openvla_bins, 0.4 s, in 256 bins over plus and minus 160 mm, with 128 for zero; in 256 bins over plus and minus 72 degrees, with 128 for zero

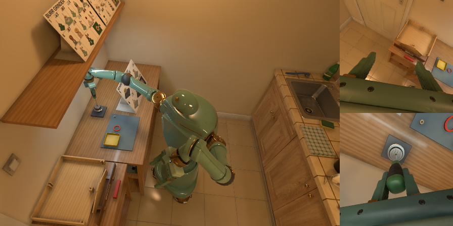R -610 -167 1600, -8 64 77, 55 67 -50, 29. L -57 244 805, -70 57 43, -25 -76 60, 85. Camera 2195, 7 -63 -77

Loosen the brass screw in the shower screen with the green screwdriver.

129 127 129 135 71 59 0 128 128 128 128 128 128 196
